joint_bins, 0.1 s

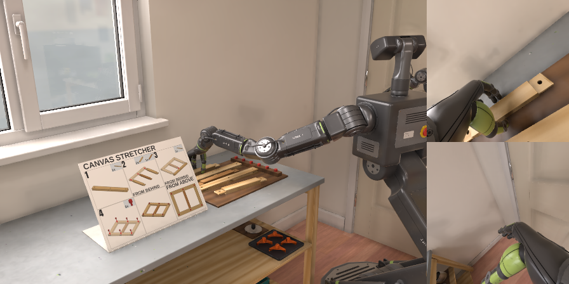R joints 10 61 32 124 78 -89 81, 419 -353 288, 35 71 -61, 80 -57 -21, 96, tips 15 -12 123, 21 106 124, 4 106 125, -13 107 122, -28 104 102. L joints 50 47 -14 44 45 -60 -8, 587 595 26, 0 1 -100, -96 -29 0, 45, tips 15 -17 124, 24 -77 125, 7 -77 126, -10 -40 62, -22 -39 55. Torso joints 295. Base. Camera -1043 1278 712, 86 -41 -30, -43 -90 -2

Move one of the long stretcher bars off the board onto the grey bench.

128 128 128 128 128 128 128 255 128 128 128 128 128 128 128 128 128 128 128 128 128 128 128 122 132 130 143 128 120 136 117 128 128 128 128 128 128 128 128 128 128 128 128 128 128 128 128 128 128 128
